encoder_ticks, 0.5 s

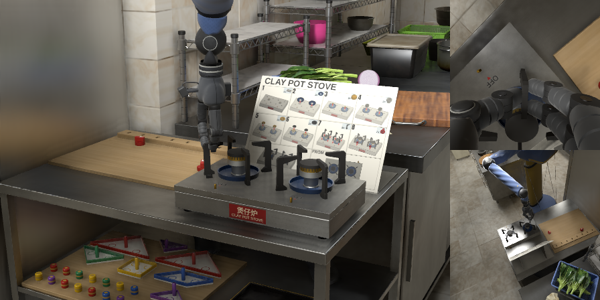R joints 87 104 -108 106 -66 -4 74, 387 -804 948, 6 2 -100, 96 28 7, 3, tips 0 -14 176, 15 11 178, -15 12 178. Torso joints 865. Base. Camera -1323 -909 1450, 96 4 -29, 4 -100 -2
3039,3235,815,3250,1301,2000,2885,3,0,-14,176,15,11,178,-15,12,178,865,0,0,2048

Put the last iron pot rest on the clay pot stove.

3032,3230,803,3244,1319,1999,2883,0,0,0,170,15,-1,174,-15,2,174,865,0,0,2048
